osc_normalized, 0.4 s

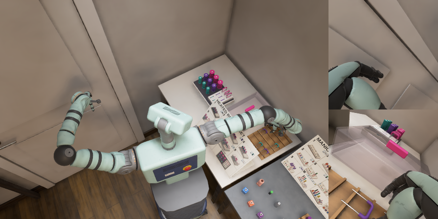R 65 -683 53, -1 23 -97, 99 16 3, 29, tips 12 10 105, 12 67 105, 5 37 62. L 440 329 414, 0 0 -100, -100 0 0, 81, tips 13 10 103, 18 -89 104, 3 -90 105. Base. Camera -431 72 1617, 49 -9 -87, -32 -95 -8

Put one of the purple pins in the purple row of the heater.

[-0.003, 0.034, -0.033, 0.005, 0.008, -0.017, 0.29, 0.000, 0.000, 0.000, 0.000, 0.000, 0.000, 0.000, 0.000, 0.000, 0.000, 0.002, 0.000, 0.000, 0.000, 0.000, -1.00, 0.000, 0.000, 0.000, 0.000, 0.000, 0.000, 0.000, 0.000, 0.000, 0.000, 0.000, 0.000]
